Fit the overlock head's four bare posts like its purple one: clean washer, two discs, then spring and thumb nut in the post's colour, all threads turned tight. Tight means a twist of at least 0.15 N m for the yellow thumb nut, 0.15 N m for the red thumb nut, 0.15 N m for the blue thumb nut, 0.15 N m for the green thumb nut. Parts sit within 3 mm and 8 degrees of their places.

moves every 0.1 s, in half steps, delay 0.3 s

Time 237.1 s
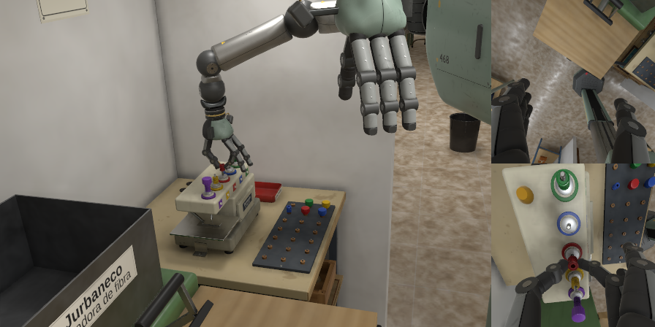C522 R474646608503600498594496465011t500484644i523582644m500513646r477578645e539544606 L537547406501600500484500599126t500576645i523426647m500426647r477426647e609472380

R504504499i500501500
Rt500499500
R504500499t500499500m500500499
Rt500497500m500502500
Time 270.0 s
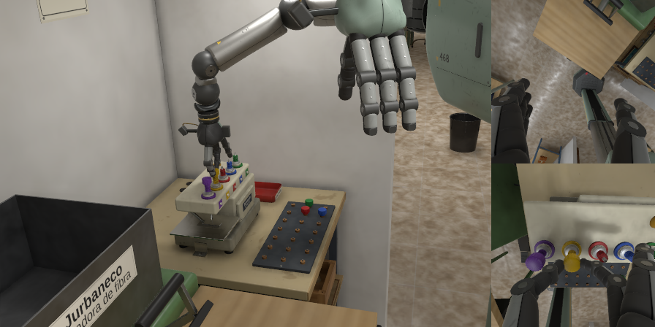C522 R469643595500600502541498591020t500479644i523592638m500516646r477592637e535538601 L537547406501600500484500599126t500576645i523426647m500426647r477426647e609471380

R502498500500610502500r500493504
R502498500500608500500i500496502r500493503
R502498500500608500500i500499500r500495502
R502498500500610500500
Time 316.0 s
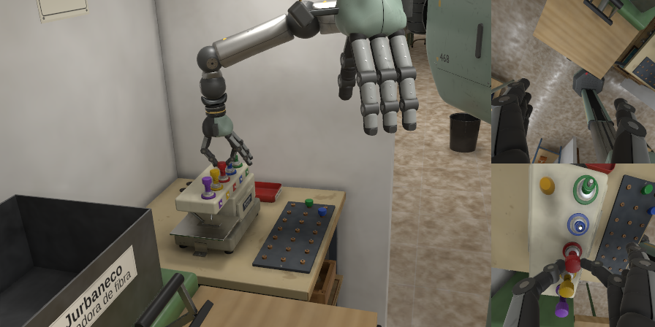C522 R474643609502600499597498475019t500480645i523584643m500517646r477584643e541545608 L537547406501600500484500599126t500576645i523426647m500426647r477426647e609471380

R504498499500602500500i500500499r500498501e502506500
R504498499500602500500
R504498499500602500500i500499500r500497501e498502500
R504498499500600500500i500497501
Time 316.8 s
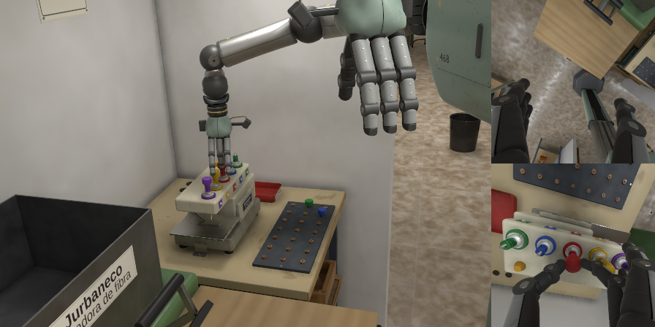C522 R474643608499600498478497402019t500480645i523579644m500517646r477580644e545549611 L537547405501600500484500599126t500576645i523426647m500426647r477426647e609471380

R504500497500602500500e497506496
R504498499500602500500
R504498499500602500500
R504500497500604500500
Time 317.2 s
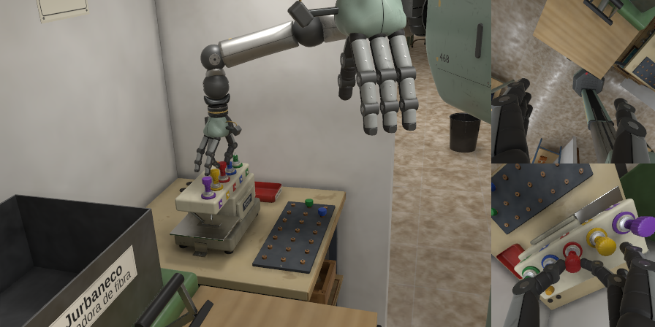C522 R474643608498600499416498446019t500480645i523578645m500517646r477578645e546551611 L537547406501600500484500599126t500576645i523426647m500426647r477426647e609471380

R504500497500602500500
R504500497500602500500
R504500497500602500500
R504500497500598498500t500511496m500482493
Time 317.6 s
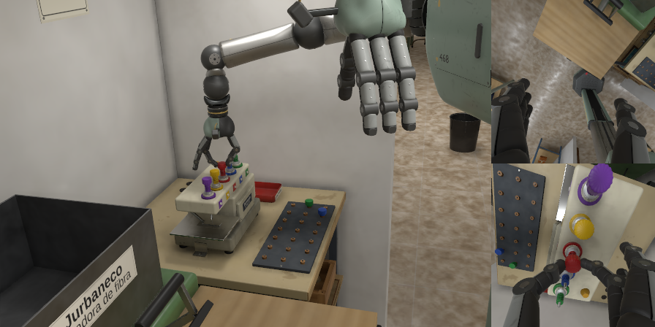C522 R474643608497600500402497519019t500480645i523578645m500517646r477578645e546553611 L537547406501600500484500599126t500576645i523426647m500426647r477426647e609471380

R504500497500576498500t500504499m500493498
R504500497500546500500t500499500m500500501
R506498497500490500500m500501500
R506500497500442500500t500499500e496490499
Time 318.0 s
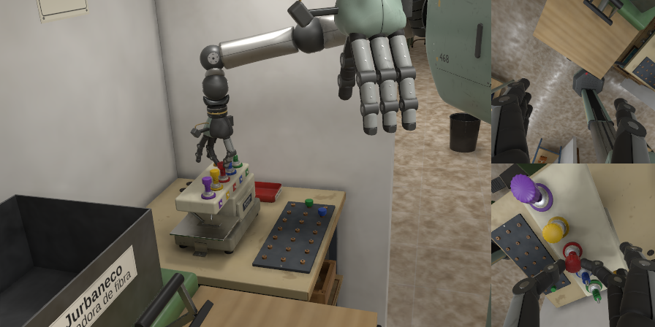C522 R473643608498600501440498580020t500480645i523578645m500518646r477578645e545556609 L537547406501600500484500599126t500576645i523426647m500426647r477426647e609471380

R506500497500412500500t500499500m500500499
R504498497500398500500t500496500m500501499
R504496497500392500500t500495500i500508496m500504499r500508496
R506496497498394500500t500496500i500514493r500514492
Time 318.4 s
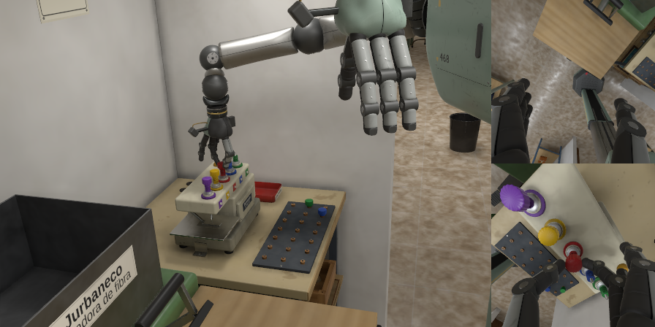C522 R474643608498600502428498569024t500479645i523578645m500521647r477578645e545554610 L537547406501600500484500599126t500576645i523426647m500426647r477426647e609471380

R504496499498396500500i500514492m500503500r500519488
R504496501500394500500i500516490r500513491
R504498501500394500500i500512491r500511492
R504498501500392500500i500509493r500507494e491484494
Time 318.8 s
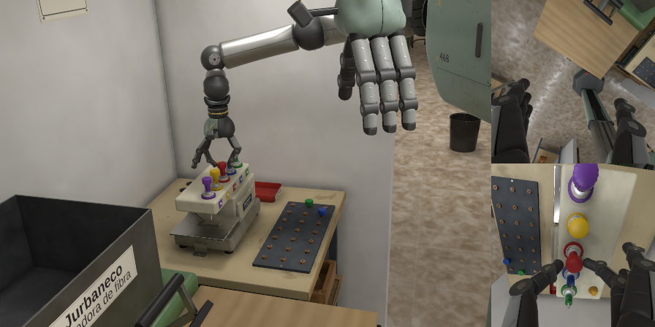C522 R474643608498600500400498496031t500475645i523587641m500524646r477587641e546552611 L537547406501600500484500599126t500576645i523426647m500426647r477426647e609471380

R504498499500392500500i500504496r500506496
R502496500500396502500
R502496502500394500500i500504496
R502496502500394500500i500502498
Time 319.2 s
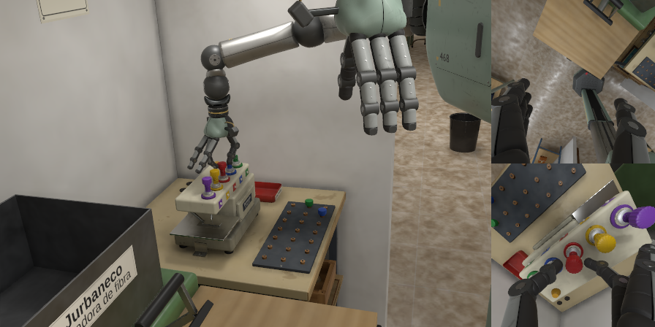C522 R475643608498600498433498425033t500474645i523599632m500525646r477600631e545549611 L537547406501600500484500599126t500576645i523426647m500426647r477426647e609471380

R502496500500394500500
R502498500500394500500
R500498500500396500500
R502498500500396500500i500502498
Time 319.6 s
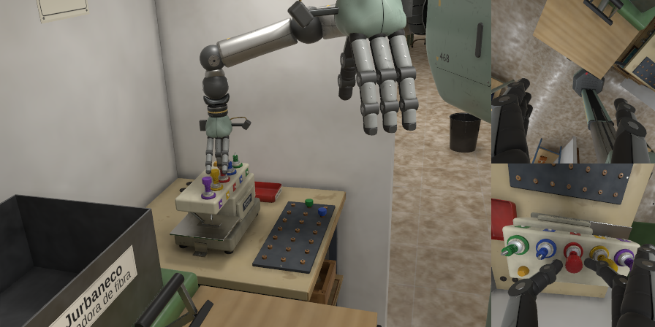C522 R474643609500600498507498400033t500474645i523598633m500525646r477602629e544547610 L537547406501600500484500599126t500576645i523426647m500426647r477426647e609471380

R500496500500392500500e489482486
R502496500500394500500
R500496498500394500500
R502498498500394500500
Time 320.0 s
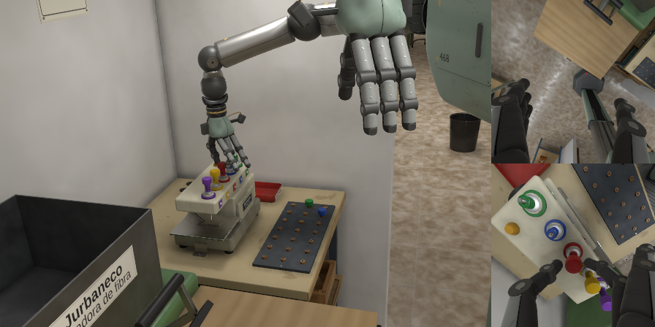C522 R474643609501600499576498436033t500474645i523597634m500525646r477602629e542544608 L537547406501600500484500599126t500576645i523426647m500426647r477426647e609471380

R500498498500394500500
R502498500500392500500
R502496498500392500500
R504496497500394500500t500502500i500507494m500499500
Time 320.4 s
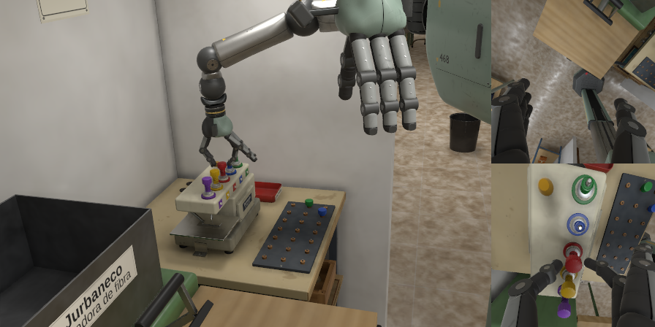C522 R474643609502600500599498510033t500474645i523596635m500525646r477602629e540541607 L537547406501600500484500599126t500576645i523426647m500426647r477426647e609471380

R501498496500396500500t500505500m500496500
R502498498500396500500
R504496497500416500500t500505500m500496500
R504496497500442500500t500505500m500496500
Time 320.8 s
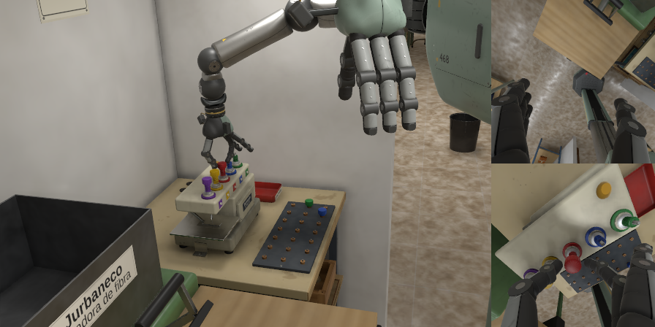C522 R474643609501600502561498579032t500475645i523597634m500525646r477602629e540538606 L537547406501600500484500599126t500576645i523426647m500426647r477426647e609471380

R504498499500468500500t500499500m500496500
Rt500499500m500496501
Rt500504499m500497499
Rt500511497i500499500m500489496r500496503
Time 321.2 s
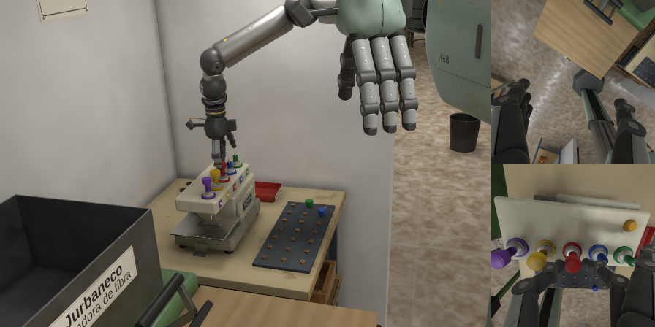C522 R473643608500600502510498599023t500479645i523600631m500520646r477602629e540535606 L537547406501600500484500599126t500576645i523426647m500426647r477426647e609471380

Rt500517494i500496503m500481492r500494505
Rt500518493i500494505m500479490r500494505
R504498499500514500500t500523489i500495504m500470484r500494505
R504498501500542500500t500524488i500496503m500467482r500494505
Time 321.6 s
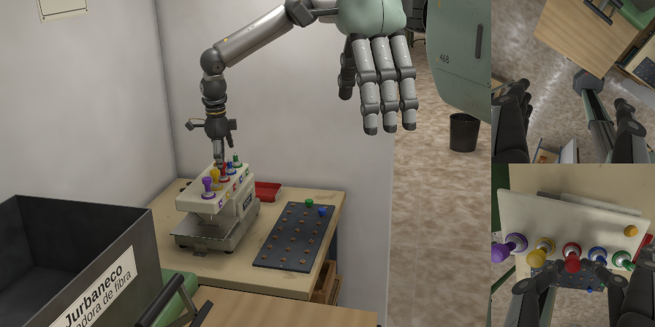C522 R473643608500600502508498600021t500479645i523599632m500518646r477601631e540535607 L537547406501600500484500599126t500576645i523426647m500426647r477426647e609471380

R504498501500568500500t500525489m500466482r500493505
R504496501500590502500t500525489i500497502r500493504
R504496501500602502500r500493504
R504498501500604500500i500498501r500493504
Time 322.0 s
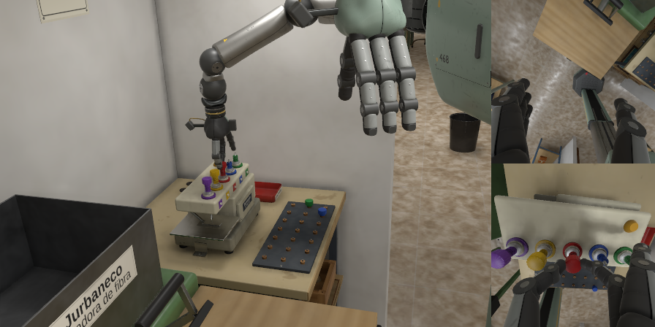C522 R473643608500600502529498596018t500481644i523592638m500517646r477594636e540537606 L537547406501600500484500599126t500576645i523426647m500426647r477426647e609471380

R506498501500604500500r500493504
R506498499500606500500i500498501r500493504
R506498499500606500500i500496502r500494503
R506498499500604500500
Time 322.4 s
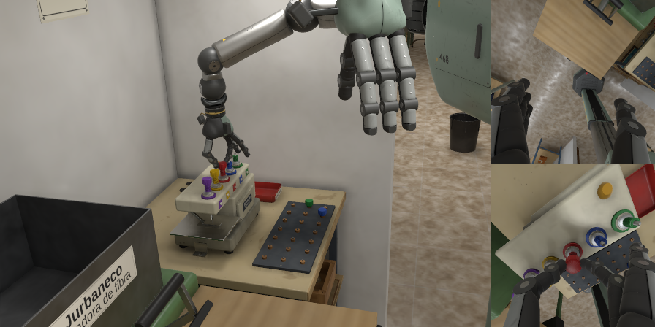C522 R473643609501600501587498550018t500481644i523589640m500517646r477586641e540541607 L537547406501600500484500599126t500576645i523426647m500426647r477426647e609471380

R506498499500604502500i500496502
R506498499500604502500i500496502r500498501
R506498497500604500500i500496502
R506498497500604500500
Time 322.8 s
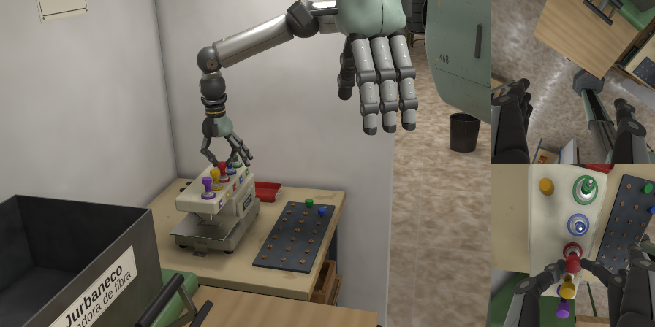C522 R474643609502600499596498473018t500481644i523585642m500518646r477579645e542545608 L537547406501600500484500599126t500576645i523426647m500426647r477426647e609471380

R504498497500606500500i500496502
R504498497500604500500
R504498497500604500500e502506500
R504498497500604500500e500496500
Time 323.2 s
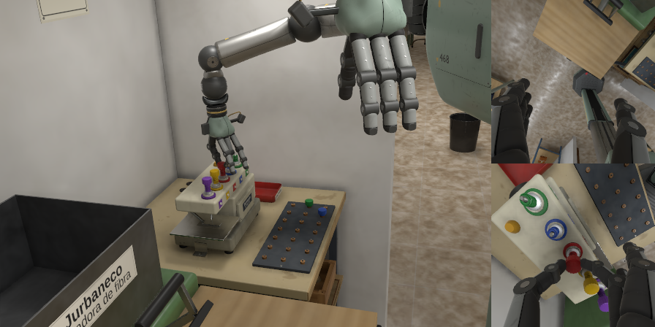C522 R474643609500600498548498413018t500481644i523581644m500518646r477578645e543548610 L537547406501600500484500599126t500576645i523426647m500426647r477426647e609471380

R504498497500604500500
R504498497500602500500
R502498498500604500500
R502500498502604500500
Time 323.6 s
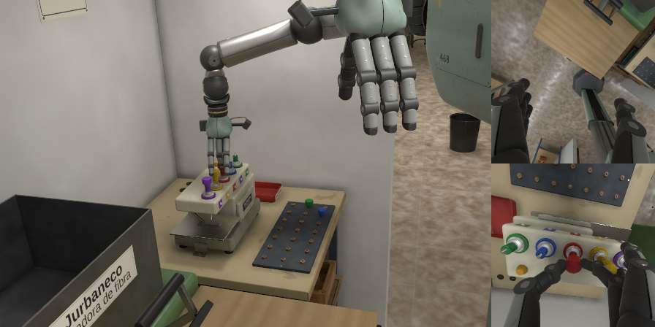C522 R475643608499600498472498404018t500482644i523579645m500518646r477578645e545548611 L537547406501600500484500599126t500576645i523426647m500426647r477426647e609471380

R502500498502606500500
R502498498500604500500
R502500498500602500500e497508493
R502500500500602500500
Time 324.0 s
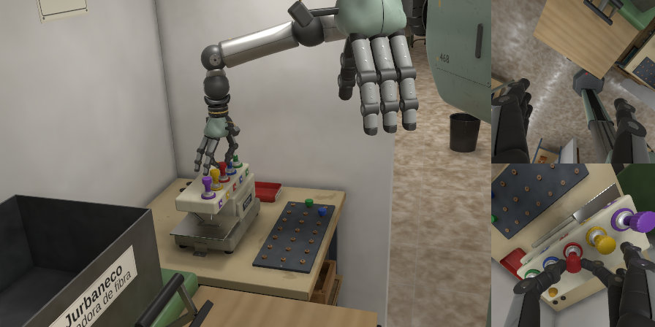C522 R474643608498600499412498452018t500482644i523579645m500518646r477578645e545551611 L537547406501600500484500599126t500576645i523426647m500426647r477426647e609471380

R502498500500588500500
R504500499500562500500
R504500499500536500500
R504498499500516500500
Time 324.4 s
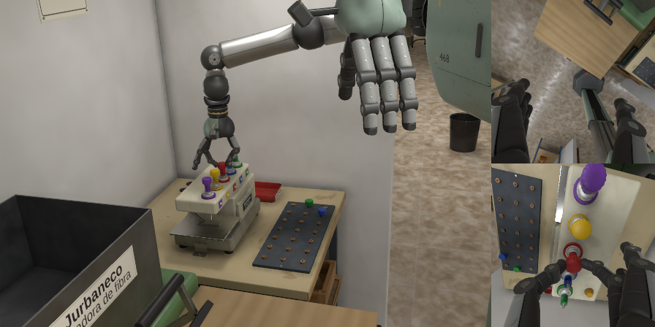C522 R474643608497600500403497525018t500482644i523579645m500518646r477578645e546553611 L537547406501600500484500599126t500576645i523426647m500426647r477426647e609471380

hold
hold
Rt500518492m500473487
Rt500506498m500490497
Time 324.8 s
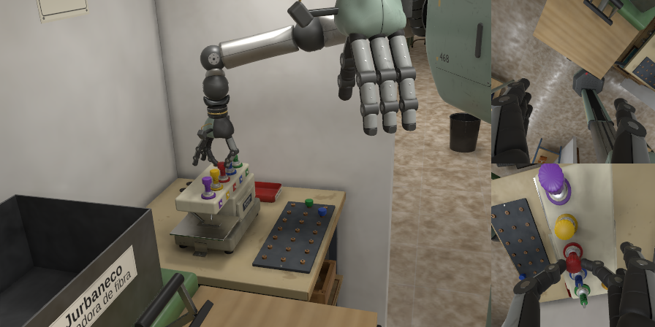C522 R474643608497600501411497546018t500482644i523579645m500518646r477578645e546554611 L537547406501600500484500599126t500576645i523426647m500426647r477426647e609471380

R504496499t500499500m500500501
Rm500501500
Rt500499500
Rt500499500m500500499
R504498499t500497500m500501500
R504492499t500493500i500508496m500505500r500508496
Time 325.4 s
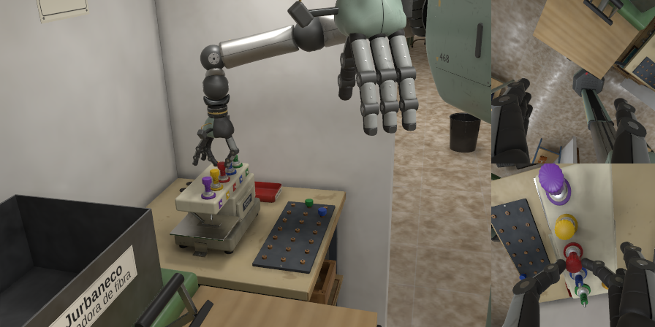C522 R474643608498600501412498547023t500480645i523579645m500521647r477578645e546554611 L537547406501600500484500599126t500576645i523426647m500426647r477426647e609471380

R504476499t500493500i500514492m500506500r500514492e494478501
R516464501t500495500i500517489r500514492e507466517
R542462506i500516489m500502500r500513491e532466539
R569474509500494500500i500511491r500512491e549468552
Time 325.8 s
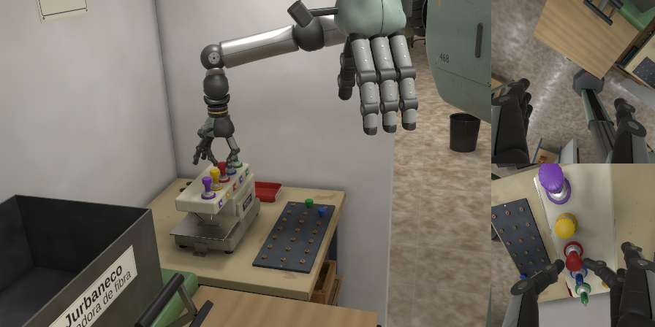C522 R474641608498600501412498547031t500475645i523585642m500524646r477583643e546552611 L537547406501600500484500599126t500576645i523426647m500426647r477426647e609471380

R586488514500484500500i500507494r500510492e566474556
R593502515500468500500
R591512515500452498500r500504497
R586520512500442498500i500502498
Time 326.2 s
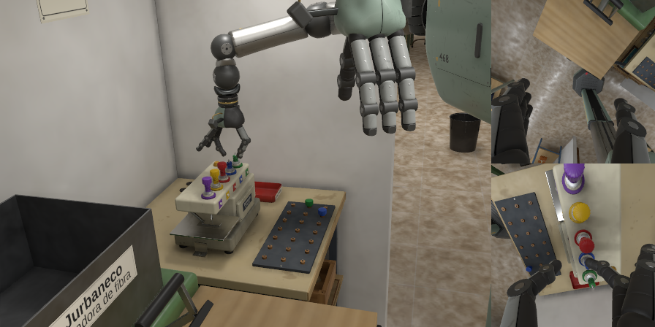C522 R487636610497600501409497542036t500473645i523599632m500527646r477598632e557545623 L537547406501600500484500599126t500576645i523426647m500426647r477426647e609471380

R584530512500438498500
R582538511500438498500i500502498
R580544511500438498500
R578550511498438500500
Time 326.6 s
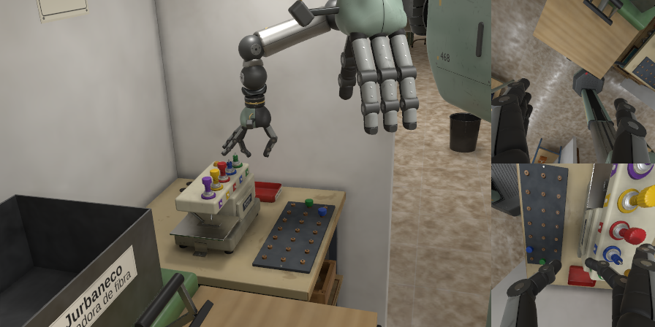C522 R506641613498600501400498502036t500473645i523597634m500526646r477602629e572543631 L537547406501600500484500599126t500576645i523426647m500426647r477426647e608471380

R573552510498440500500
R576554512500438500500
R573554510500438500500
R571552511498440500500
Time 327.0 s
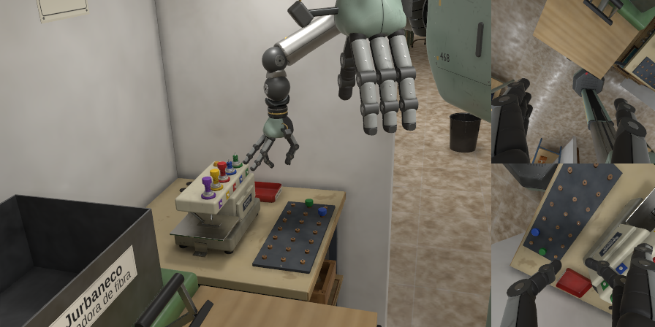C522 R522652616498600500410498457036t500473645i523595635m500526646r477602629e583541635 L537547406501600500484500599126t500576645i523426647m500426647r477426647e608471380

R573552510498438500500
R573554510500438500500
R571560509500438500500
R559562509498438502500
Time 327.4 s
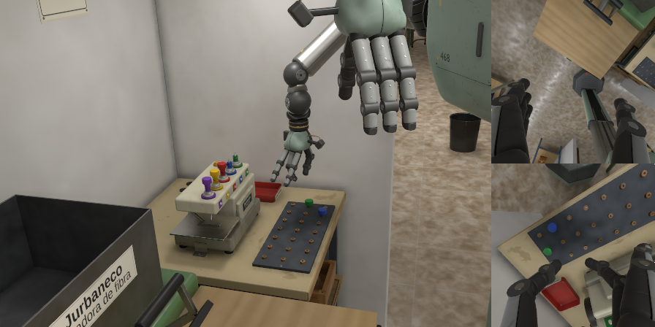C522 R538664618499600499439498421036t500473645i523595635m500526646r477602629e589540637 L537547406501600500484500599126t500576645i523426647m500426647r477426647e608471380

R542560506498440502500
R525552501500448500500
R512538500500464500500
R504522497500480500500
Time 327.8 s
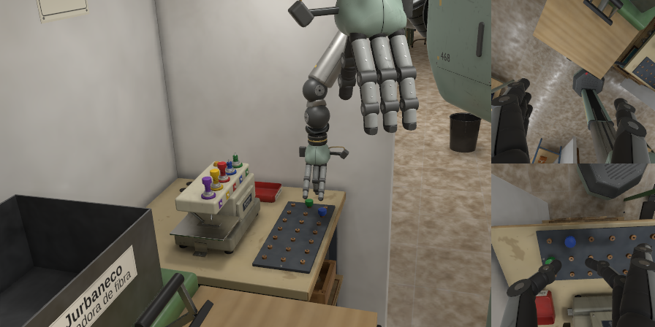C522 R550678620499600498481498402036t500473645i523595635m500526646r477602629e589543637 L537547406501600500484500599126t500576645i523426647m500426647r477426647e608471380

R502512498500492500500
R502506500
hold
hold
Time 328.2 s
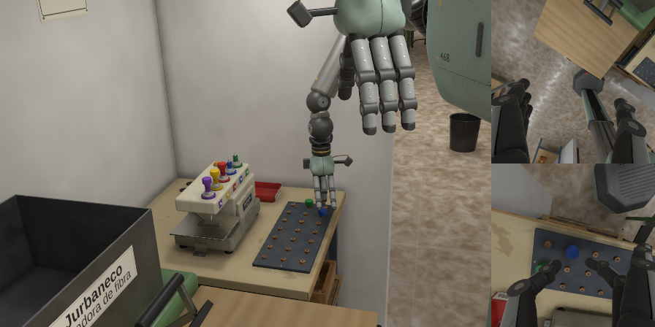C522 R551684620500600498499498400036t500473645i523595635m500526646r477602629e586547636 L537547406501600500484500599126t500576645i523426647m500426647r477426647e608471380

hold
R502510498
R502524498
R504530497
R504528497
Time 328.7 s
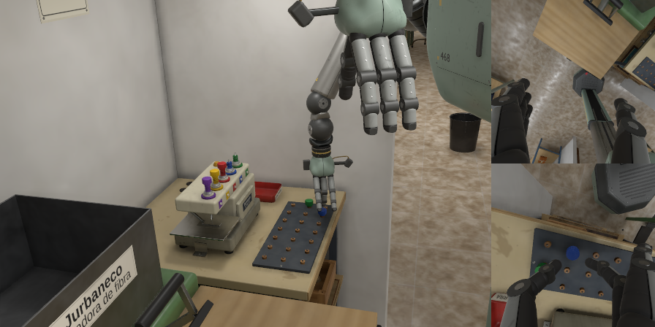C522 R551685620500600498499498400036t500473645i523595635m500526646r477602629e585548635 L537547406501600500484500599126t500576645i523426647m500426647r477426647e608471380

R502522500
R502518500t500502500i500507494m500499500
R502512500t500505500m500495500
R502506498
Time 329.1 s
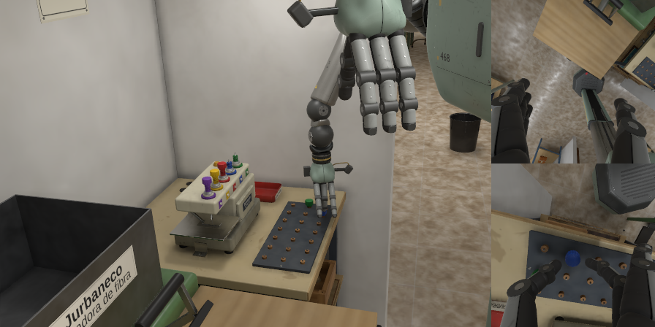C522 R551691620500600498499498400036t500473645i523595635m500526646r477602629e582552634 L537547406501600500484500599126t500576645i523426647m500426647r477426647e608471380

R502502500500500502500t500505500
Rt500505500m500495500
Rt500505500
Rt500505500m500495500
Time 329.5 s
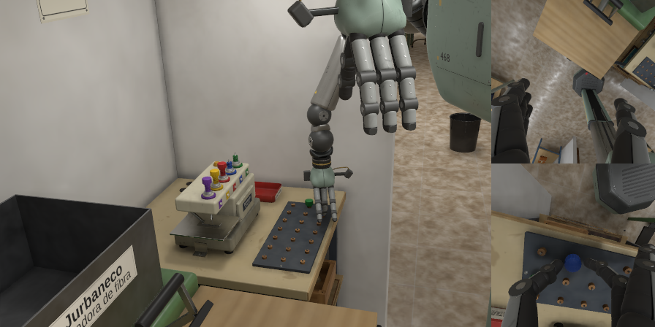C522 R551694620500600498499498400028t500476645i523600632m500523646r477602629e581554633 L537547406501600500484500599126t500576645i523426647m500426647r477426647e608471380

Rt500502499m500496499
Rt500507497i500500499m500488495r500496503
R502498498t500512495i500497503m500480492r500494505
R502494498t500514494i500494505m500479491r500494505
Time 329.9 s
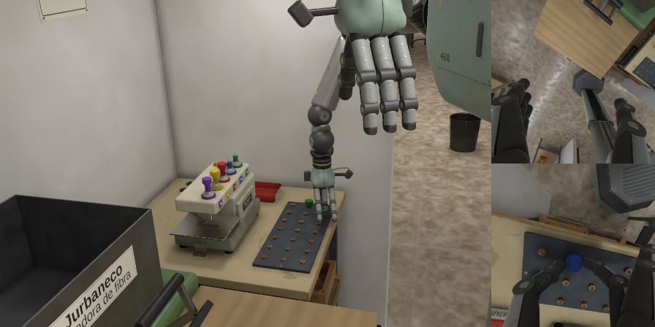C522 R551694620499600498499498400023t500480645i523600631m500520647r477602629e581554633 L537547406501600500484500599126t500576645i523426647m500426647r477426647e608471380

R502488498t500514495i500494505m500479492r500494505
R502484500i500494505m500478491r500494505
R502478500500498500500t500514495i500495504r500493505
R500468498500488500500r500493504
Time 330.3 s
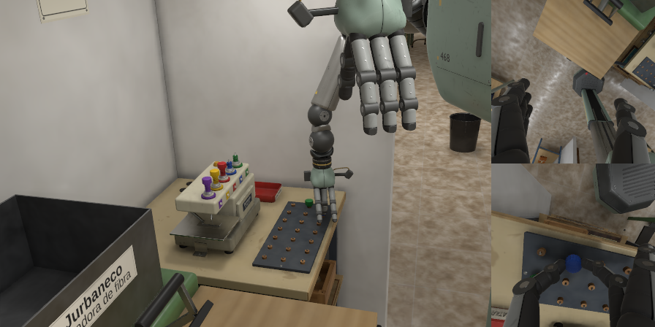C522 R551693620499600498499498400020t500481644i523596635m500519646r477597634e582553633 L537547406501600500484500599126t500576645i523426647m500426647r477426647e608471380

R496456499500476500500t500515494i500498501r500494504
R482442500500464500500r500494504
R464430501500458500500i500498501r500493504
R449430500500454500500i500496502r500496502
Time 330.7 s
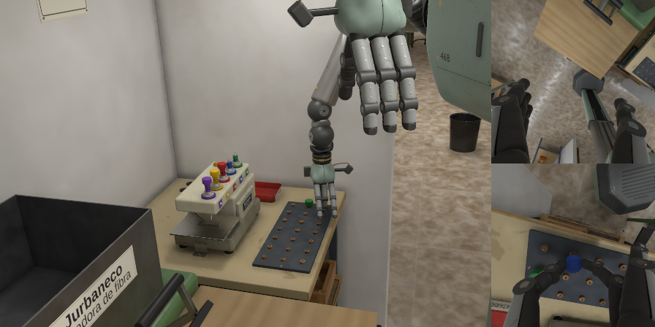C522 R551688620500600498505498400020t500481644i523590640m500518646r477589640e584548635 L537547406501600500484500599126t500576645i523426647m500426647r477426647e608471380

R443436499500454500500
R437438500502456500500i500495503r500498501
R435438500502456500500i500495502r500497501
R437436500500454500500
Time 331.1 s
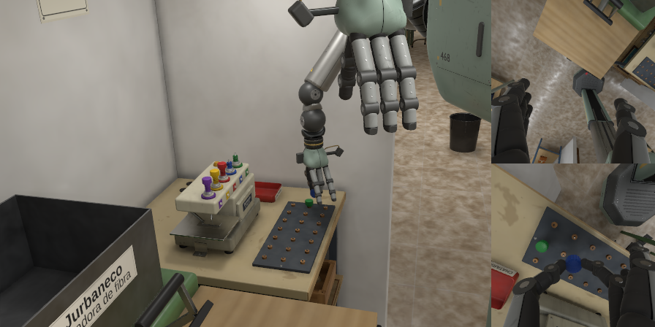C522 R542674620500600498537498407020t500481644i523587641m500518646r477583643e586543636 L537547406501600500484500599126t500576645i523426647m500426647r477426647e608471380

R439436502500456500500
R439438500500456500500i500496502r500497501
R437438500500454500500
R439438500502456500500
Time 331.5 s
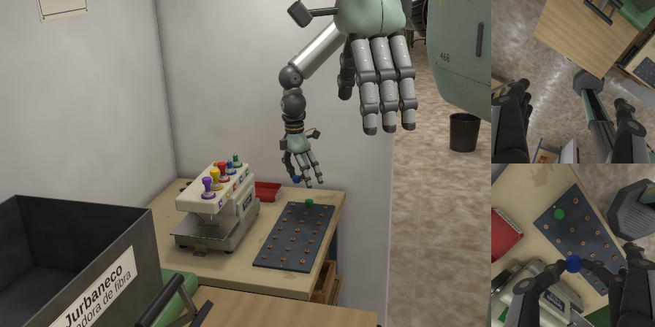C522 R528660621501600499566499425020t500481644i523581644m500518646r477580644e583542636 L537547406501600500484500599126t500576645i523426647m500426647r477426647e608471380

R437438500502456500500e458496486
R435442499500456500500
R431444499500454500500
R427452500500454500500
